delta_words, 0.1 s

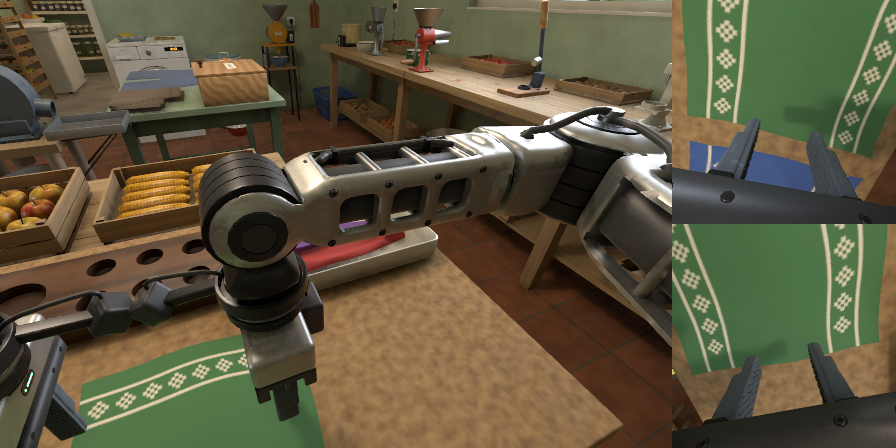R -58 323 181, -1 100 0, -38 0 92, 48. L -235 324 111, 0 100 0, 39 0 -92, 48. Base. Head -12 35. Camera 1163, 0 57 82, 100 0 0

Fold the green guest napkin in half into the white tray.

R down 13 L down 13 B500500500 E501500
